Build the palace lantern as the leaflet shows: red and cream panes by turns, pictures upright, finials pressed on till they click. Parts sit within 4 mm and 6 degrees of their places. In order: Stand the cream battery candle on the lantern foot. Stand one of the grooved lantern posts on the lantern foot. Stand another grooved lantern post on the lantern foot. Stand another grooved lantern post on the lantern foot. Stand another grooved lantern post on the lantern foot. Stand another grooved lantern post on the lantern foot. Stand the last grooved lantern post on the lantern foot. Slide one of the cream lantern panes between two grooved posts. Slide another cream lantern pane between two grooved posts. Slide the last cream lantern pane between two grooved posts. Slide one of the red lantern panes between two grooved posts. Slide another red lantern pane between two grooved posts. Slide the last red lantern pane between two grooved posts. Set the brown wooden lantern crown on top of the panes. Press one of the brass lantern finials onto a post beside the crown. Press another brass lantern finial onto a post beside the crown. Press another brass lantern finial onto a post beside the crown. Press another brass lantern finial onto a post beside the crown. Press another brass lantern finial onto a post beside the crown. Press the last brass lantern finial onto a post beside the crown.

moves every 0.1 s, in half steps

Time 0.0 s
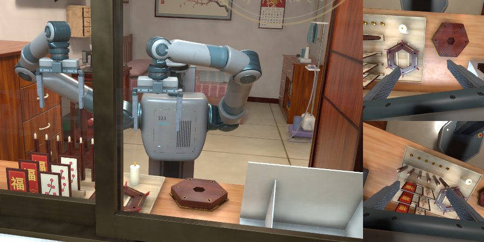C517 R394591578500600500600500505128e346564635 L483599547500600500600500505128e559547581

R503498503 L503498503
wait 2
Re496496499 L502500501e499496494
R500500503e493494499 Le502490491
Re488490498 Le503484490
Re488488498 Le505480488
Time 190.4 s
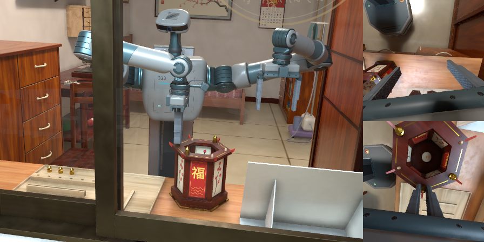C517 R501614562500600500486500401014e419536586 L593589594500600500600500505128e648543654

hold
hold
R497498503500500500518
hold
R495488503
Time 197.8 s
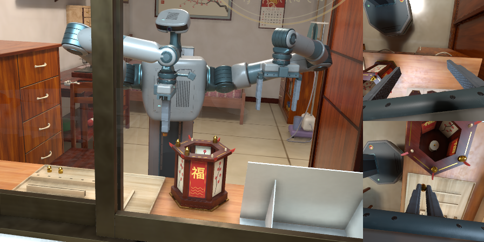C517 R492606570499600501485501401014e411529591 L593589594500600500600500505128e648544654

R669480458e674504475
R671492457e679514482
R672500455e679526490
R666504456
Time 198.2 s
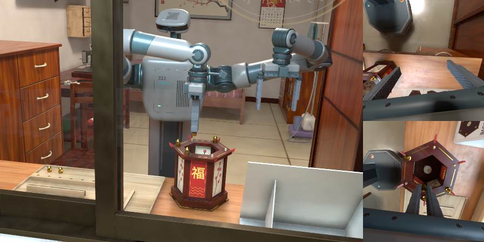C517 R518603563499600501485501401014e437530587 L593589594500600500600500505128e648543654

R651508462
R629510466
R590520476
R554528485
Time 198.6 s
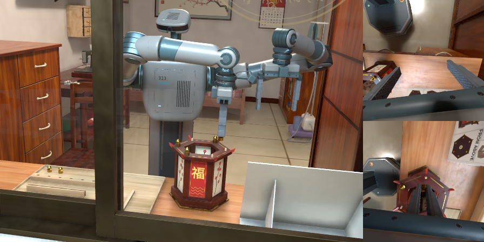C517 R540605557499600501486501401014e461536589 L593589594500600500600500505128e648543654

R525528492
R508524496
R500518500
R499514502
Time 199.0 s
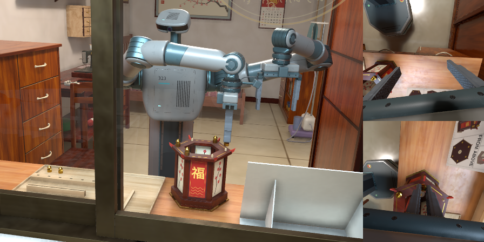C517 R544609556500600500486500401014e464539588 L593589594500600500600500505128e648543654

hold
hold
hold
hold
hold
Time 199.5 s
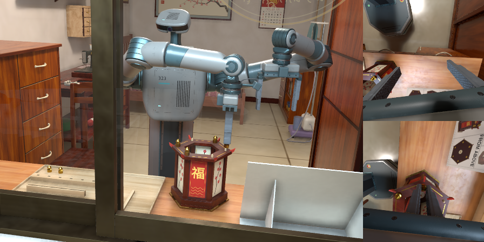C517 R544611556500600500486500401014e464540588 L593589594500600500600500505128e648543654

hold
R495498503
hold
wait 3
R496502502
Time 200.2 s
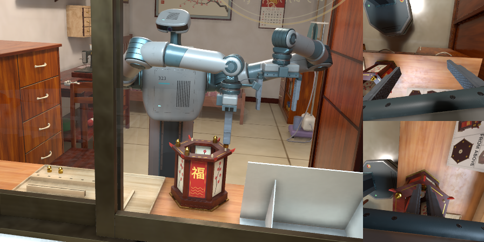C517 R543611556500600500486500401014e464540588 L593589594500600500600500505128e648543654

R496508502
R494514501
R496518502
R496522502
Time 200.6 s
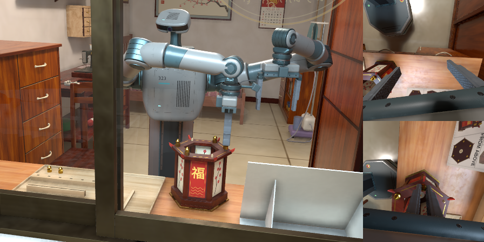C517 R543613556500600500486500401014e463540588 L593589594500600500600500505128e648543654

R497524503
R497524503
R497528503
hold
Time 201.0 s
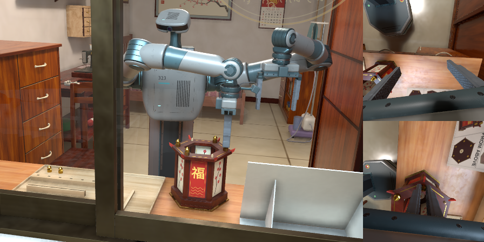C517 R543614556501600499485499401014e463541587 L593589594500600500600500505128e648543654

hold
R497516500
R496506502
R496498502
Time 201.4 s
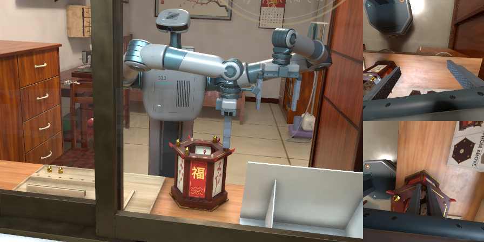C517 R543615556500600500485500401014e463542587 L593589594500600500600500505128e648543654

R497492503
hold
hold
hold
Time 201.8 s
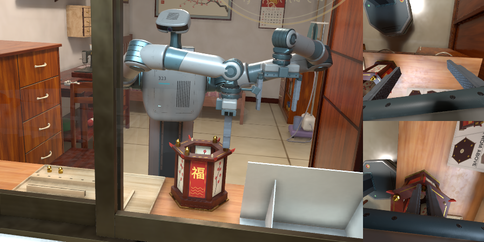C517 R543614556500600500486500401014e463541587 L593589594500600500600500505128e648543654

hold
R496494502
hold
hold
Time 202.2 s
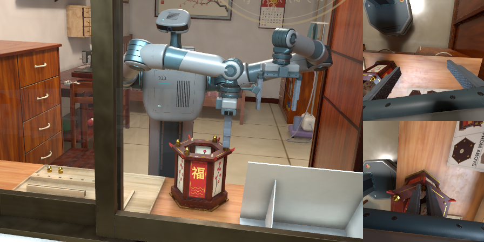C517 R543614556500600500486500401014e463541587 L593589594500600500600500505128e648543654

R497496503
R497498503500500500518
R497500503
R497494503
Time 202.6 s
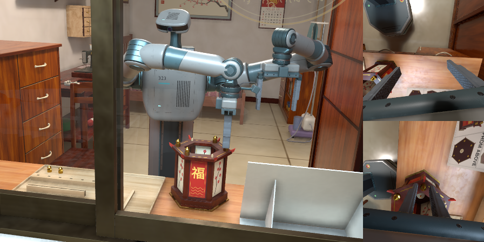C517 R543614556500600500486500401032e463541587 L593589594500600500600500505128e648543654

R495480503
R482464506
R457452514500502500500
R422456522500506500500
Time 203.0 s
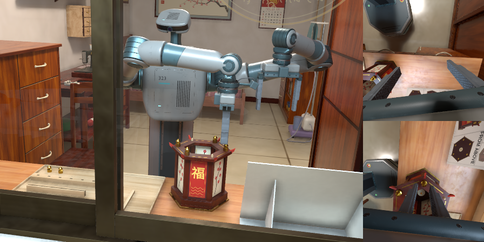C517 R540609557500600500485500401032e461539588 L593589594500600500600500505128e648543654

R384468531500516500500e380452497
R353482539500524500500
R332492546500532500500
R323498551500534500500
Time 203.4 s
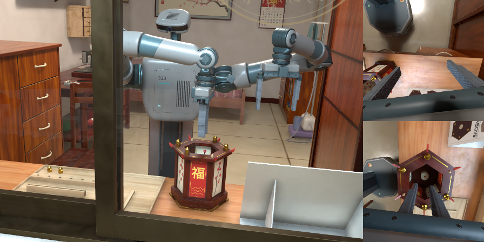C517 R519606562500600499473499404032e441531587 L593589594500600500600500505128e648543654

R319504553502536501500
R320514551503536500500e328482529
R321528550503536500500
R324544549503536500500
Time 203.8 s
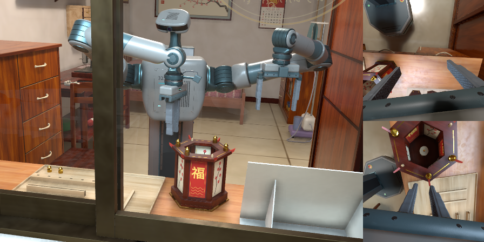C517 R492609569501600499456499410032e414527591 L593589594500600500600500505128e648544654

R327556549502534501500
R328564547502534501500e347528547
R330568549502534501500e352534554
R331568547502534501500e352540562
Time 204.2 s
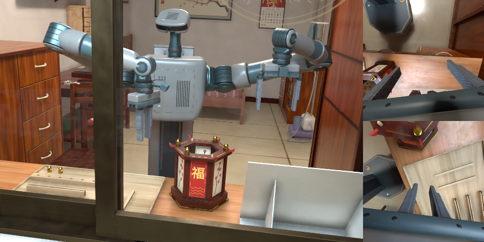C517 R466618576500600499440499420032e389530598 L593589594500600500600500505128e648544654

R333568548502534501500e355548569
R334568547502532501500e358556577
R333568548502532501500e359562589
R334568547502532501500e360570600
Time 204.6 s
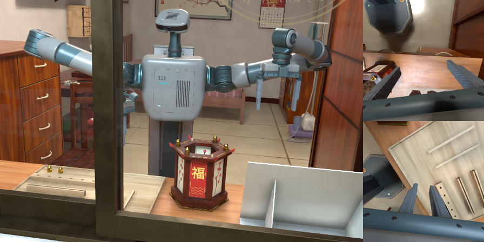C517 R441629582500600499427500431032e366538610 L593589594500600500600500505128e649544654

R334568547500534500500e366578612
R334570547500534500500e372602620
R334570547502534501500e379608631
R334570547502532501500e388622641
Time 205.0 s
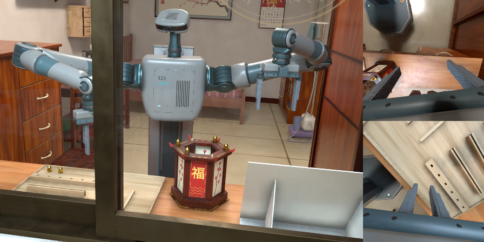C517 R415640589501600500416501445032e345552628 L593589594500600500600500505128e649544654

R334568547500532503500e406616648
R340566546500532503500
R353560542500528503500
R378552534500522503500
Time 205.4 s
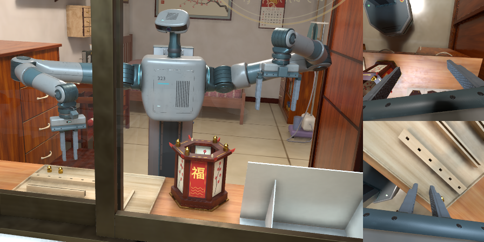C517 R392650595501600500409501460032e332569652 L593589594500600500600500505128e648544654

R414542525
R448532516
R475518508
hold
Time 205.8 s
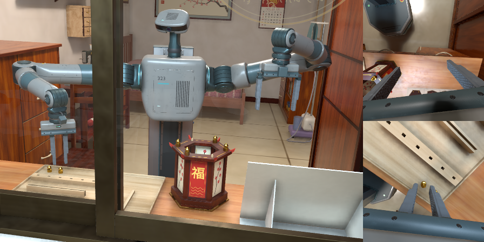C517 R383655598500600500407500463032e329575662 L593589594500600500600500505128e648544654

hold
hold
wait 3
R503498500
hold
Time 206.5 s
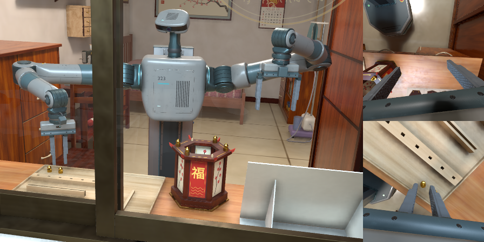C517 R383655598500600500407500463032e328575662 L593589594500600500600500505128e648544654

hold
hold
hold
R502512501
R502524501
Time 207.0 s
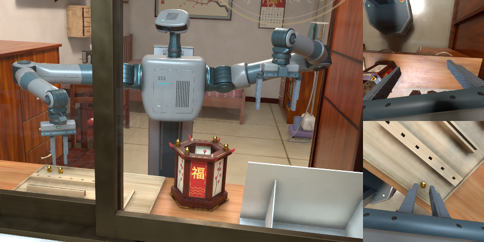C517 R383656598500600500407500463032e329575662 L593589594500600500600500505128e648544654

R503536503
R502538501
R500528503
R500516503
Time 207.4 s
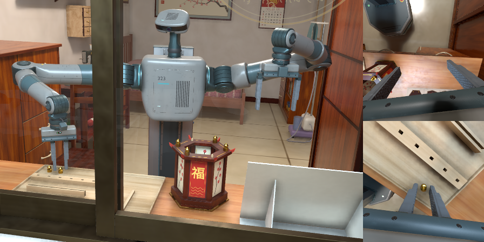C517 R383661597500600500407500463032e329576660 L593589594500600500600500505128e648544654

hold
hold
hold
hold
R502498501498500499468
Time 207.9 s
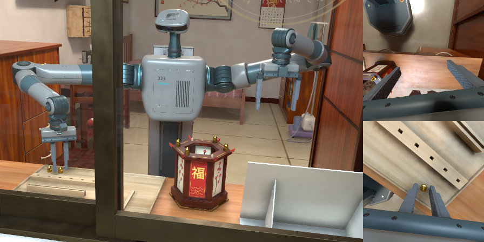C517 R383662598500600500407500463032e329576660 L593589594500600500600500505128e648544654

hold
hold
R500498503500500500500
R500490503
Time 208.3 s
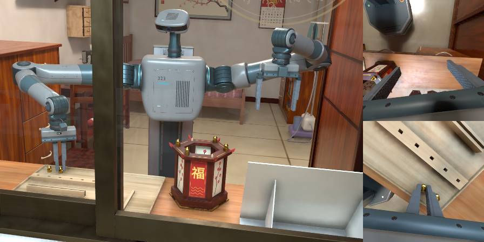C517 R383662598500600500407500463014e329576661 L593589594500600500600500505128e648544654

R500478503
R507454498
R518430494
R545414483
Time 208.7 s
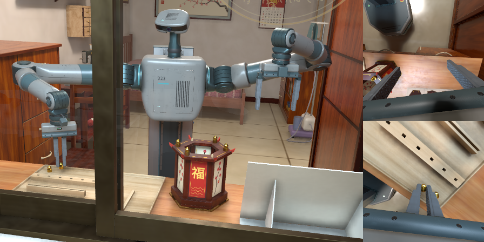C517 R385655597500600499407500463014e329575661 L593589594500600500600500505128e648544654

R580414470
R614420457
R640426447
R654430443
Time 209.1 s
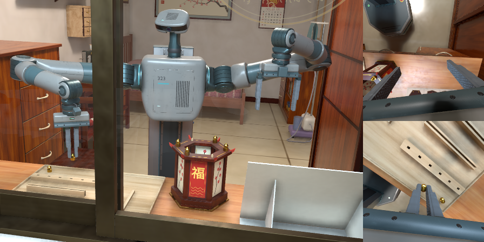C517 R401643590499600500407499463014e334567646 L593589594500600500600500505128e648544654

R658432441
R661432441e604422350
R661434441e614424358
R661434441e621426369
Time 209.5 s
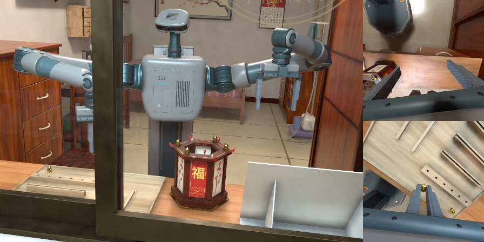C517 R425633581499600500407499463014e348555622 L593589594500600500600500505128e648544654

R659432439e631432380
R659432439e637438390
R659432439e643442400
R659434439e646448411
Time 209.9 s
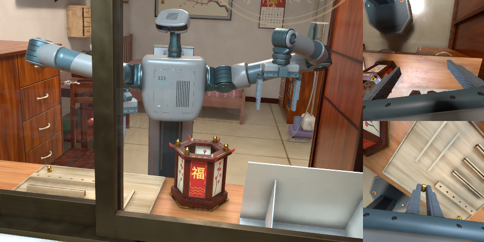C517 R449623571499600500407499463014e369545605 L593589594500600500600500505128e648544654

R659432439
R659434439
R661432441
R659436439
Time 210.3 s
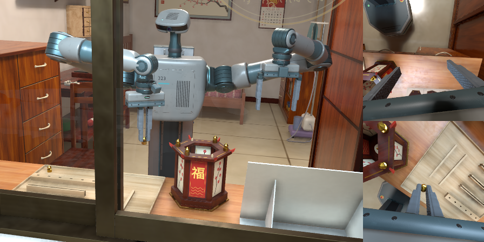C517 R474613561499600500407500463014e392538593 L593589594500600500600500505128e648544654

R661438441
R662446439e671482462
R663454438e678490470
R664468436e682502477
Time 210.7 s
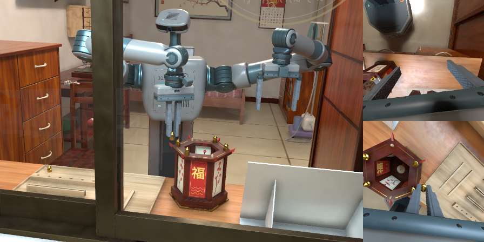C517 R499605552499600501407500463014e418535587 L593589594500600500600500505128e648544654

R664482436
R656494440
R641504445
R611516457
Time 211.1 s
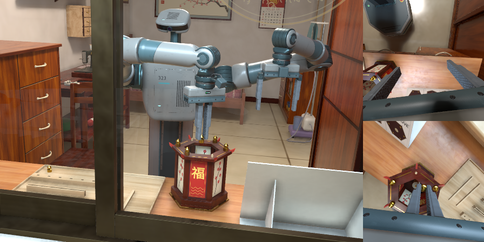C517 R523604542500600501407500463014e446538585 L593589594500600500600500505128e648543654

R573528472
R540532483
R515528491
R503520497
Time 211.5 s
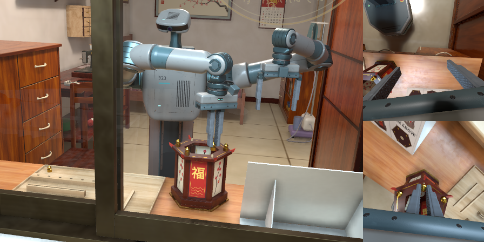C517 R530608539500600500407500463014e457543585 L593589594500600500600500505128e648543654

R499516502
R497512503
hold
hold
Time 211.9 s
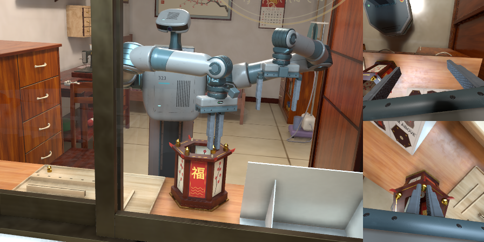C517 R530611539500600500407500463014e457544585 L593589594500600500600500505128e648543654

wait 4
R495498503
hold
hold
hold
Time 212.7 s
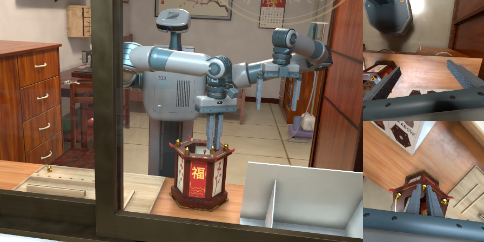C517 R530611539500600500407500463014e457544584 L593589594500600500600500505128e648543654

hold
R497502503
R497508503
R497514503
R497518503
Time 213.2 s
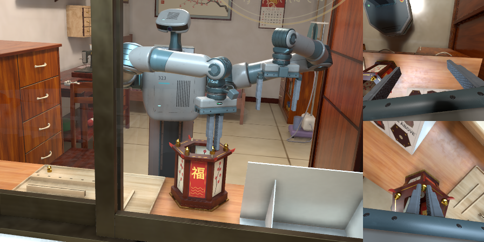C517 R530612539500600500407500463014e457544584 L593589594500600500600500505128e648543654

R497522503
R497524503
R496524502
R496524502
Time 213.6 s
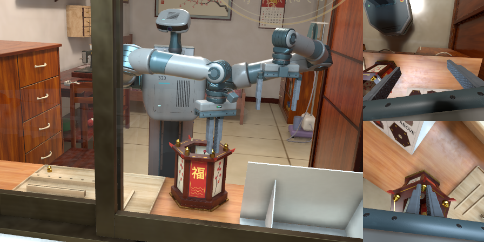C517 R530614540500600499407500463014e456545584 L593589594500600500600500505128e648543654

hold
hold
R499514502
R497508503
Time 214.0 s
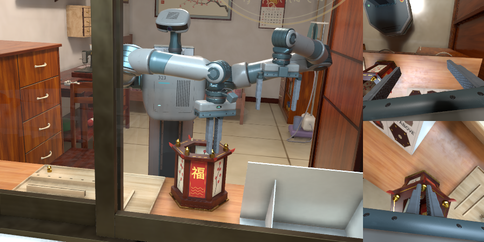C517 R530614539500600499407500463014e456546584 L593589594500600500600500505128e648543654

R497500503
R497494503
R497492503
hold
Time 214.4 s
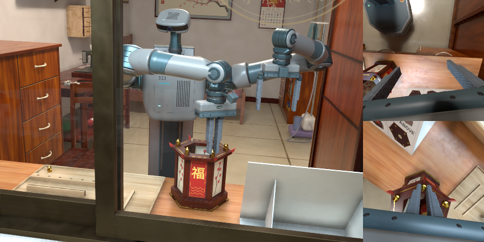C517 R530614539500600500407500463014e456546584 L593589594500600500600500505128e648543654

hold
hold
hold
hold
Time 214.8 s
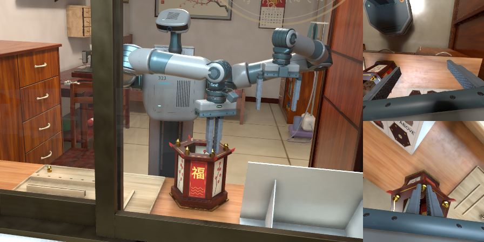C517 R530614539500600500407500463014e456545584 L593589594500600500600500505128e648543654

R497498503500500500518
hold
R495484503
R489470507
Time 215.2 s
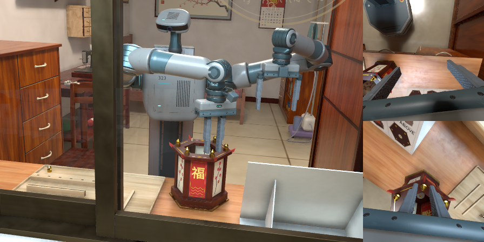C517 R530613540500600500407500463032e456545584 L593589594500600500600500505128e648543654

R467456514
R438452524
R398462538
R366476552
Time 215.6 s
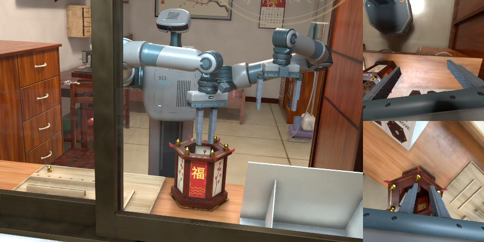C517 R520607543500600499407500463032e448540584 L593589594500600500600500505128e648543654

R340488562e326466509
R327498567e319474519
R325508571e316484527
R324518572e321498534
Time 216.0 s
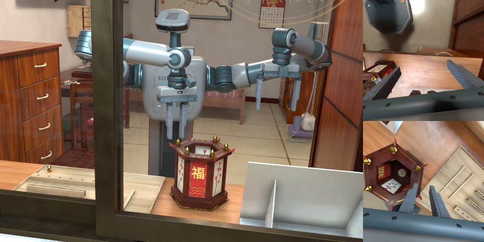C517 R495607552500600499407500463032e420535586 L593589594500600500600500505128e648544654

R325534571e328512539
R326548569e332524546
R329558569
R332564568
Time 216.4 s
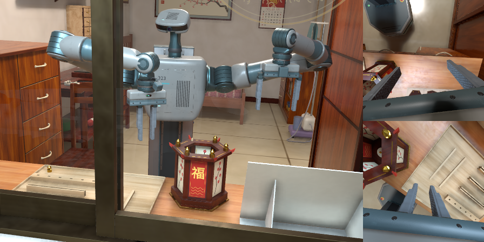C517 R469614562500600499407500463032e393537593 L593589594500600500600500505128e649544654

R332566568
R333566567
R333566567e354556589
R333566567e360558600
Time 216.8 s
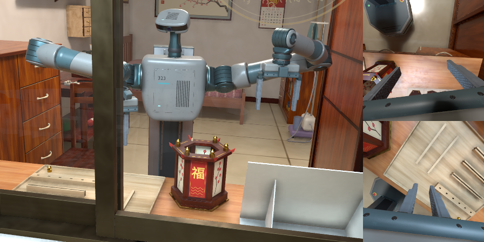C517 R444624572500600499407500463032e369545604 L593589594500600500600500505128e649544654

R334566565e367560611
R336566567e371568622
R336566567e383572629
R336566567e388578641
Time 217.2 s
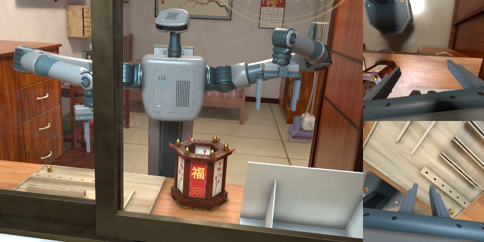C517 R419634581501600499407500463032e348555623 L593589594500600500600500505128e649544654

R334566565e400580649
R334566565e412580656
R334566565
R339564566
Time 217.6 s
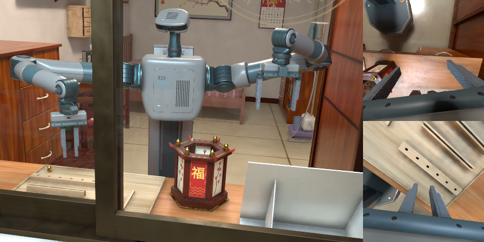C517 R393644591501600499407501463032e333567647 L593589594500600500600500505128e649544654

R351560561
R369554555
R402544541
R434536526
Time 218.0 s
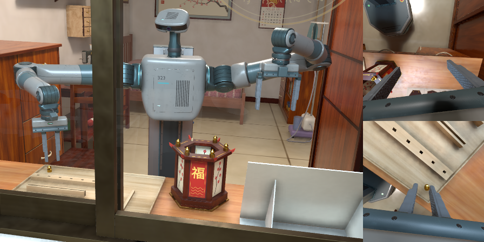C517 R374653598501600500407501463032e327577668 L593589594500600500600500505128e648544654

R464524515
hold
hold
hold
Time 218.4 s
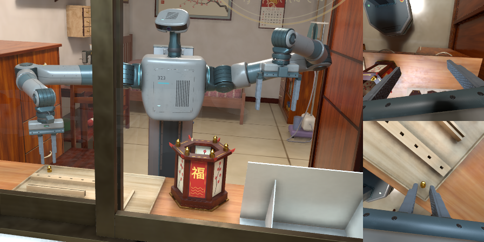C517 R371655599500600500407500463032e327579672 L593589594500600500600500505128e648543654

hold
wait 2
R504498501
hold
hold
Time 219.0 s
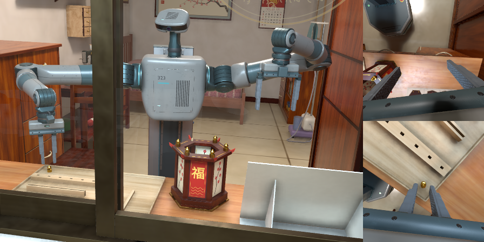C517 R371655599500600500407500463032e327579672 L593589594500600500600500505128e648543654

hold
R502498501
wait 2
R502510501
R502524501
R500534503
